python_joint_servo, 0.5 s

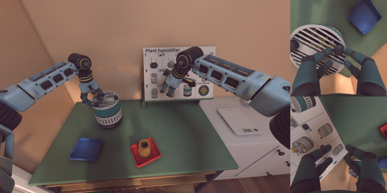R joints 102 6 -94 58 -85 66 58, 632 55 1086, 37 31 -88, -93 14 -34, 32, tips 19 -24 131, 19 24 131, -19 24 131, -19 -24 131. L joints 83 65 -74 82 -95 99 158, 510 418 1013, 0 0 -100, -79 61 0, 30, tips 18 23 131, 19 -23 131, -19 -23 131, -19 23 131. Torso joints 712. Base. Head 16 39. Camera 137 26 1424, 75 22 -63, 28 -96 0
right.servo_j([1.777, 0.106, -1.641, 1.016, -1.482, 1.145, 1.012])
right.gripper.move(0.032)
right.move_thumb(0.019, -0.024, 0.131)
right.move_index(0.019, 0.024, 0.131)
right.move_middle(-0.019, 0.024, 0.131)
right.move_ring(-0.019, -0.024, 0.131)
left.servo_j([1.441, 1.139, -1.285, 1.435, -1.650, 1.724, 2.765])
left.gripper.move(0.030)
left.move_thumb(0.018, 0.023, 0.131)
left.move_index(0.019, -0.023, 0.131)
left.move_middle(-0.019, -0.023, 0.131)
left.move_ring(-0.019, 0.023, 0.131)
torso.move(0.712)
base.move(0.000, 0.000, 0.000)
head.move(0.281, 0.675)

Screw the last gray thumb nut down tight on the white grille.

right.servo_j([1.777, 0.107, -1.641, 1.018, -1.483, 1.145, 1.013])
right.move_middle(-0.019, 0.023, 0.131)
right.move_ring(-0.019, -0.023, 0.131)
left.servo_j([1.464, 1.133, -1.276, 1.427, -1.647, 1.756, 2.764])
left.gripper.move(0.006)
left.move_thumb(0.018, 0.013, 0.129)
left.move_index(0.019, -0.010, 0.128)
left.move_middle(-0.019, -0.010, 0.128)
left.move_ring(-0.019, 0.010, 0.128)
